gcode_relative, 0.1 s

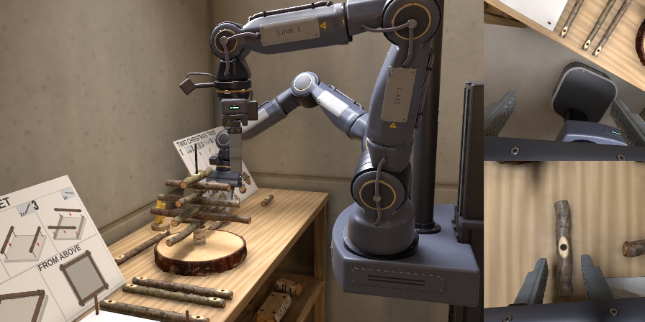R 577 -253 57, 1 36 -93, 100 -4 0, 38. L 331 329 342, 0 0 -100, 34 -94 0, 110. Base. Camera 29 1238 535, 30 -93 -20, -95 -30 -2

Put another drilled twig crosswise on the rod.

T1 G91 G1 X1.0 Y0.8 Z0.0
